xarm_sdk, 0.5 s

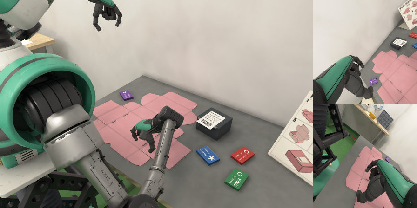R 331 -156 870, -1 8 -100, 1 100 8, 42, tips 15 7 121, 16 84 118, 6 43 75, -10 40 66, -21 39 59. L 448 143 1235, 1 -1 -100, -97 25 -2, 42, tips 15 -7 121, 15 -84 119, 6 -44 74, -10 -40 67, -21 -39 60. Base. Camera -119 -643 1510, 61 56 -56, 68 -73 0
right.set_servo_cartesian([330.6, -155.8, 869.8, 175.5, -0.5, 179.3])
right.set_gripper_position(372)
right.move_thumb(15.4, 6.5, 121.2)
right.move_index(15.5, 84.0, 118.3)
right.move_middle(5.8, 43.1, 74.8)
right.move_ring(-10.1, 40.1, 66.1)
right.move_little(-21.1, 39.1, 59.2)
left.set_servo_cartesian([447.8, 143.2, 1235.0, -179.1, -0.3, -104.5])
left.set_gripper_position(376)
left.move_thumb(15.5, -6.6, 121.2)
left.move_index(15.5, -84.5, 118.7)
left.move_middle(6.1, -43.6, 74.3)
left.move_ring(-10.0, -39.9, 66.8)
left.move_little(-20.9, -38.6, 59.8)
base.move(0.0, 0.0, 0.0)

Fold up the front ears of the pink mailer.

right.set_servo_cartesian([330.2, -155.9, 801.2, 175.5, -0.3, 179.3])
right.set_gripper_position(196)
right.move_thumb(15.4, 24.5, 108.3)
right.move_index(16.3, 70.6, 111.1)
right.move_middle(5.8, 43.2, 72.7)
right.move_ring(-10.0, 40.6, 64.4)
right.move_little(-21.2, 39.1, 58.4)
left.set_servo_cartesian([415.4, 156.0, 1142.4, -178.2, -1.2, -125.5])
left.set_gripper_position(194)
left.move_thumb(15.7, -24.2, 107.8)
left.move_index(16.3, -70.1, 110.2)
left.move_middle(6.2, -43.7, 72.1)
left.move_ring(-10.0, -39.9, 65.3)
left.move_little(-21.1, -39.5, 58.7)
base.move(0.1, 0.1, 0.0)
